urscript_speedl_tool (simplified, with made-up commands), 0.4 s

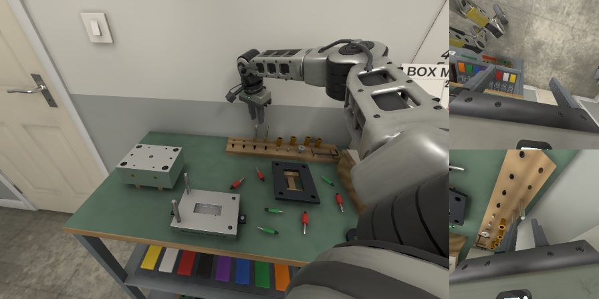R 123 314 626, 23 96 18, -61 0 79, 30. L -388 218 -25, 0 100 0, -99 0 11, 110. Base. Head -40 36. Camera 440, 0 59 81, 100 0 0

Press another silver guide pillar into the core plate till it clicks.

right: speedl(in_tool([0.031, 0.000, 0.100, 0.00, 0.00, 0.00]), a=5)
right: rq_move(186)
left: speedl(in_tool([0.000, 0.000, 0.000, 0.00, 0.00, 0.00]), a=5)
left: rq_move(0)
set_base([0.000, 0.000, 0.000])
set_head([0.00, 0.00])
